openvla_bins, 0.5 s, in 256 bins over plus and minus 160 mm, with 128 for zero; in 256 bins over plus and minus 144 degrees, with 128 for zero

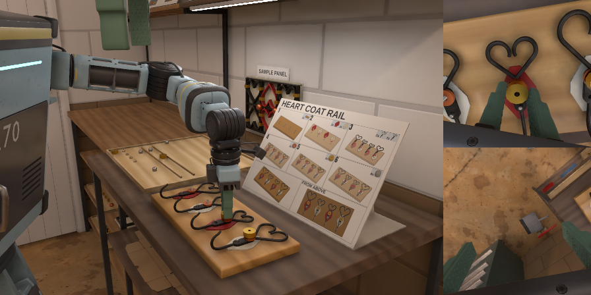R -87 -107 360, 2 96 29, -4 -29 96, 110. L 12 148 902, 2 96 29, 13 29 -95, 27. Base. Camera 457, -2 -96 -29

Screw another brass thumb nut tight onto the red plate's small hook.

128 128 128 128 128 128 255 128 129 128 128 141 132 24 128 128 128
